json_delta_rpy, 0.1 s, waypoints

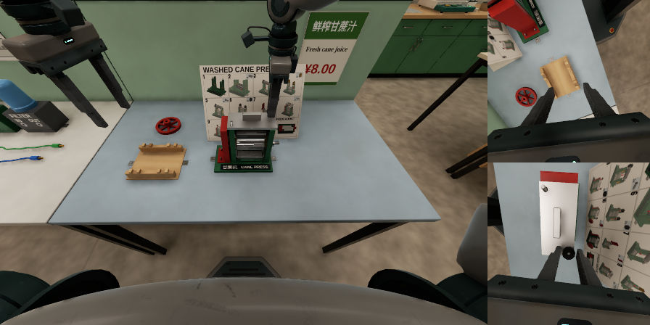R 598 -91 1058, 1 0 -100, 100 -9 1, 37. L 479 332 1130, 0 0 -100, -97 26 0, 69. Base. Head 0 52. Camera 130 2 1379, 61 0 -80, 0 -100 0

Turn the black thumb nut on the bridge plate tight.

{"right": {"position": {"x": 0.1, "y": 0.0, "z": -0.2}, "rotation": {"roll": -0.2, "pitch": -0.1, "yaw": 0.4}}, "left": {"position": {"x": 0.2, "y": -0.5, "z": -0.1}, "rotation": {"roll": 0.4, "pitch": -0.1, "yaw": -0.4}, "grip": 0.53}, "base": {"forward": 0.1, "left": 0.0, "turn_left": 0.0}}
